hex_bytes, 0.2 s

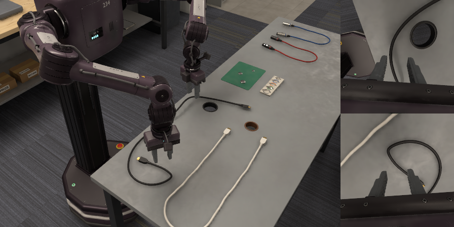R -25 884 767, 1 100 1, -94 1 -33, 41. L 101 897 1143, 7 100 -5, 59 -9 -80, 40. Base. Camera 956, 0 66 75, 100 0 0

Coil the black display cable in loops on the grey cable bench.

6B191379B7FA800A1BA1A9658A57808C57A9B16A24800800800
